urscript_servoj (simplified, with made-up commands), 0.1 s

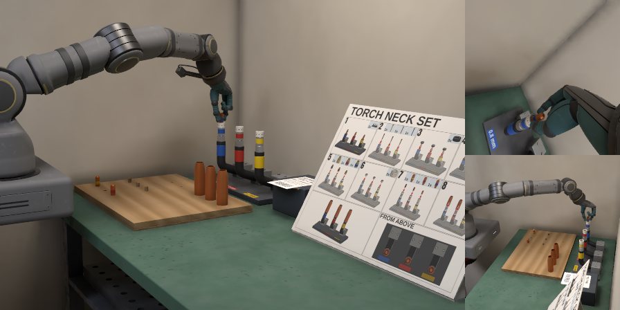R joints 8 67 60 47 121 -50 -171, 677 195 193, 0 0 -100, 91 42 0, 8, tips 13 25 105, 13 54 106, 5 37 62. Torso joints 570. Base. Camera -169 -1265 396, 51 84 -18, 86 -52 1
servoj([0.1342, 1.1644, 1.0545, 0.8216, 2.1174, -0.8675, -2.9821])
rq_move(230)
set_thumb([0.013, 0.025, 0.105])
set_index([0.013, 0.054, 0.106])
set_middle([0.005, 0.037, 0.062])
set_torso([0.570])
set_base([0.000, 0.000, 0.0000])

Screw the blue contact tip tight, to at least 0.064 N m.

rq_move(244)
set_thumb([0.013, 0.031, 0.105])
set_index([0.013, 0.049, 0.106])
